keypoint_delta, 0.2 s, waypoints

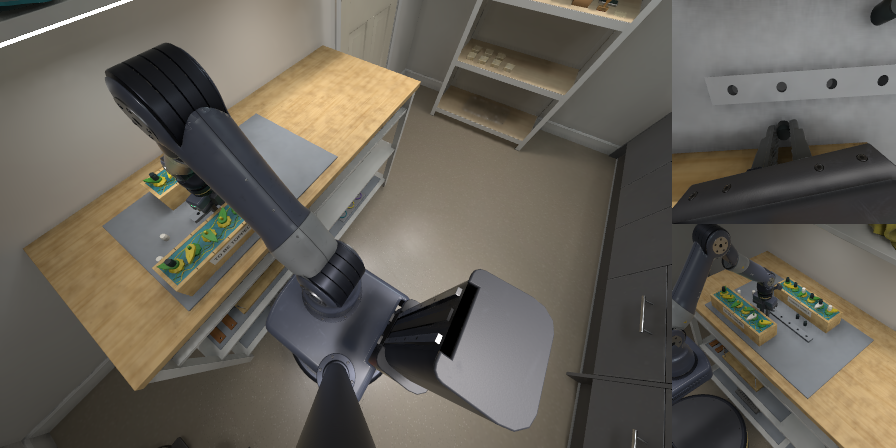R -387 650 400, 0 100 0, 38 0 92, 19. Base. Camera 674, 0 88 47, 100 0 0

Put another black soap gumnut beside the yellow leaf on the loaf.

R501440489500500506496500498 B500500500
